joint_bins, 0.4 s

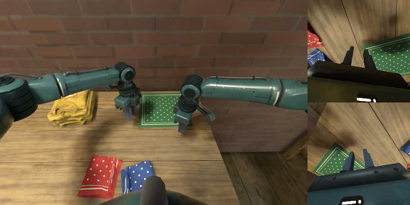R joints 86 32 -101 96 82 -76 6, 473 -119 903, 5 0 -100, -86 50 -4, 27. L joints 83 21 -95 71 89 -82 -70, 533 101 906, -6 -2 -100, 86 -50 -5, 30. Torso joints 428. Base. Head 0 42. Camera 113 0 1363, 74 0 -67, 0 -100 0

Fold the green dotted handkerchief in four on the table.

123 126 130 88 138 130 44 63 123 113 129 106 122 133 167 61 128 128 128 128 128 128
